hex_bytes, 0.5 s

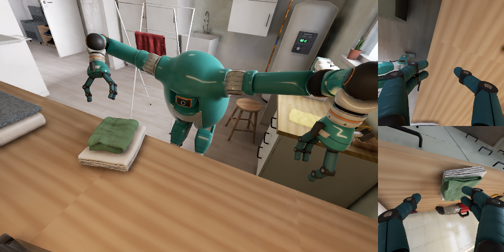R -345 362 650, 17 77 -62, 98 -21 1, 80, tips 0 -49 145, 12 48 146, -12 48 146. L 343 328 301, 0 100 0, -14 0 -99, 50, tips 0 34 146, 12 -33 147, -12 -33 146. Camera 483, 5 60 80, 100 -8 0

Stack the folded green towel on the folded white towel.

done
